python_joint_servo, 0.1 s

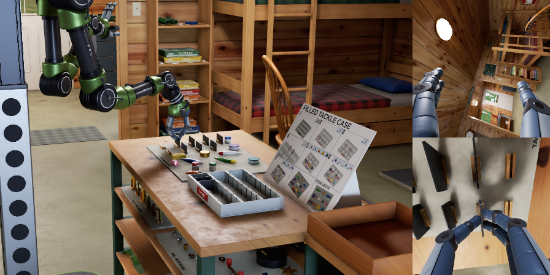R joints -31 11 87 -19 -66 -147, 526 15 52, -6 0 -100, -100 -1 6, 0, tips 0 -7 145, 12 9 147, -12 8 147. L joints 48 -6 143 0 -70 0, 411 588 478, 64 71 29, 19 22 -96, 126, tips 0 75 145, 12 -74 147, -12 -74 147. Torso joints 732. Base. Camera -250 -2331 718, 35 90 -26, 93 -36 1
right.servo_j([-0.544, 0.190, 1.512, -0.338, -1.152, -2.558])
right.gripper.move(0.000)
right.move_thumb(0.000, -0.007, 0.145)
right.move_index(0.012, 0.009, 0.147)
right.move_middle(-0.012, 0.008, 0.147)
left.servo_j([0.842, -0.111, 2.501, 0.005, -1.219, -0.005])
left.gripper.move(0.126)
left.move_thumb(0.000, 0.075, 0.145)
left.move_index(0.012, -0.074, 0.147)
left.move_middle(-0.012, -0.074, 0.147)
torso.move(0.732)
base.move(0.000, 0.000, 0.000)

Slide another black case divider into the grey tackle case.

right.servo_j([-0.542, 0.192, 1.578, -0.332, -1.219, -2.576])
right.move_thumb(0.000, 0.015, 0.133)
right.move_index(0.012, -0.006, 0.139)
right.move_middle(-0.012, -0.010, 0.138)
